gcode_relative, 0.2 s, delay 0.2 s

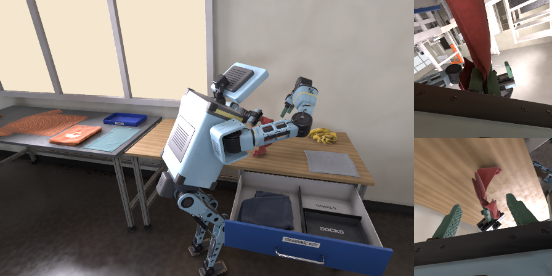R 536 -82 511, -15 36 -92, -93 -38 1, 80. L 492 28 431, 35 -94 -2, 76 28 58, 4. Base. Camera -472 -1144 1031, 36 82 -44, 91 -42 -3

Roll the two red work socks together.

T2 G91 G1 X0.2 Y0.2 Z0.4 A7.2 B-17.7 C-1.5 S0.4
